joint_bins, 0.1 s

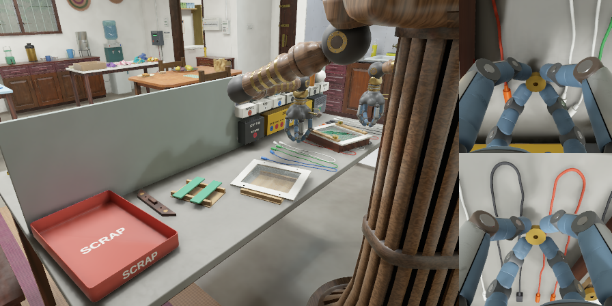R joints 32 83 -107 73 88 -72 -51, 801 -206 863, 0 0 -100, -6 100 0, 22, tips 0 -21 178, 22 -1 178, 0 21 178, -20 0 178. L joints 48 66 -96 98 65 -88 51, 672 212 838, 0 0 -100, -100 2 0, 22, tips 0 22 178, 21 0 178, 0 -20 178, -20 0 178. Torso joints 362. Base. Camera -799 576 1397, 92 -1 -39, -2 -100 -3

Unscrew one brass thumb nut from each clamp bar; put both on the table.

127 125 128 124 126 129 129 10 128 128 128 128 128 128 128 128 128 128 128 128 128 127 127 126 127 129 127 9 128 128 128 128 128 128 128 128 128 128 128 128 128 128 128 128
